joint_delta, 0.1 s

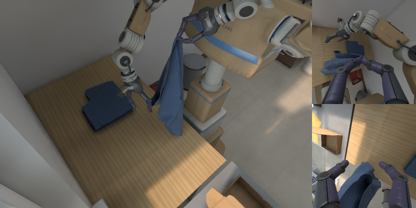R joints 97 -8 -134 43 -30 49 -117, 507 -6 382, -6 42 -91, 26 -87 -42, 75, tips 0 -47 146, 0 46 147. L joints 137 22 -88 133 -53 -4 -56, 324 -15 671, 47 -61 -64, -21 -78 59, 0, tips 0 1 141, 0 -9 148. Torso joints 762. Base. Camera 833 445 1157, -40 -44 -80, -78 63 4

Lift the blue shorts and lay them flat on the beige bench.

R500501500502500499500501t500501500i500500500 L501499501498500501500500t500478485i500546462 B500500500
